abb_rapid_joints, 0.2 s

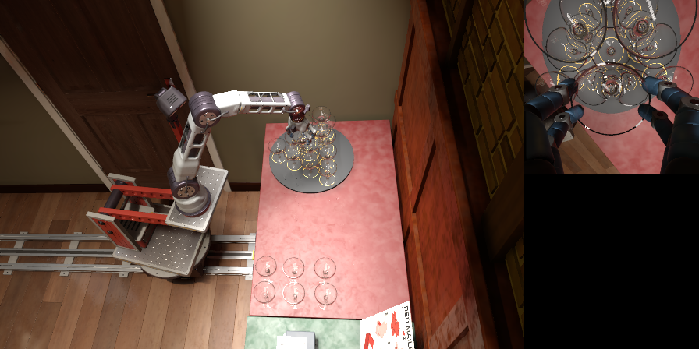R joints -35 22 94 5 57 50, 771 350 248, 4 13 -99, 95 -31 0, 73, tips 19 -46 146, 18 43 146, -18 41 147, -18 -44 147. Torso joints 312. Base. Camera 1168 -876 1852, -27 50 -82, 95 28 -13
MoveAbsJ [-35.2,22.2,94.5,5.5,57.4,50.4], vmax, fine, tool0;
g_MoveTo 73.2;
Set_thumb [18.8,-46.2,146.4];
Set_index [18.4,43.0,146.5];
Set_middle [-18.4,41.5,146.7];
Set_ring [-18.4,-44.3,146.9];
Set_torso [312.2];
Set_base [0.0,0.0,0.0];

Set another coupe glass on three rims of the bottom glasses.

MoveAbsJ [-35.3,22.5,94.9,5.8,56.4,50.1], vmax, fine, tool0;
g_MoveTo 58.4;
Set_thumb [18.5,-38.0,146.4];
Set_index [18.4,27.9,145.1];
Set_middle [-18.4,25.2,144.7];
Set_ring [-18.4,-25.6,145.0];
